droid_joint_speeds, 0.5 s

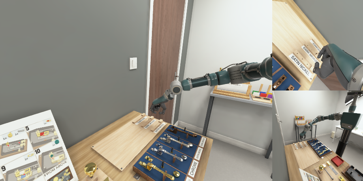R joints 33 74 -52 91 66 -38 12, 525 -415 80, -3 -3 -100, 99 12 -4, 6, tips 17 31 106, 18 62 108, 6 44 74, -10 40 66, -21 39 60. Torso joints 837. Base. Camera 302 313 484, 45 -84 -30, -88 -48 1

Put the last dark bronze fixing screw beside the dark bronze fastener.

[0.11, -0.44, 0.05, -0.42, -0.58, -0.14, 0.54, 0.93, 0.000, 0.000, 0.000, 0.000, 0.000, 0.000, 0.000, 0.000, 0.000, 0.000, 0.000, 0.000, 0.000, 0.000, 0.000, 0.000, 0.000, 0.000, 0.000]
